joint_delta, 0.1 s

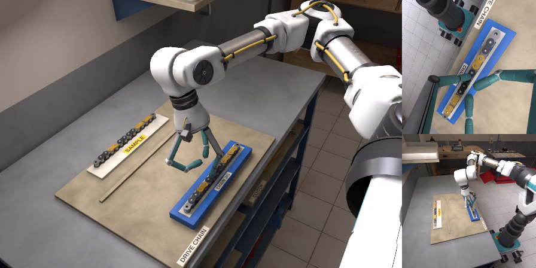R joints 104 53 -92 126 112 -95 75, 414 -178 62, -29 0 -96, 96 -1 -29, 9, tips 0 -2 198, 13 8 146, -13 8 146. Torso joints 273. Base. Camera 104 314 694, 43 -63 -65, -84 -54 -3

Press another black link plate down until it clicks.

R506499505504508497507501t500505501i500500500m500500500 T499 B500500500
